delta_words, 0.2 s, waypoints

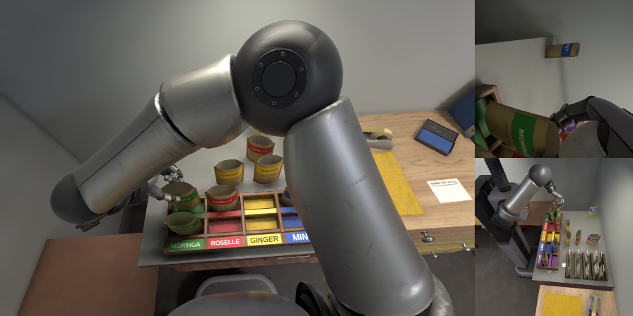R -133 439 204, 53 84 -3, -10 9 99, 28, tips 13 16 104, 19 58 105, 5 56 106, -8 35 50. Base. Head -4 57. Camera 589, 0 84 54, 100 0 0

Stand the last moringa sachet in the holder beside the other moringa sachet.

R down 35 away 1 tipaway 0 close 14t500507499i500497500m500497499r500500500
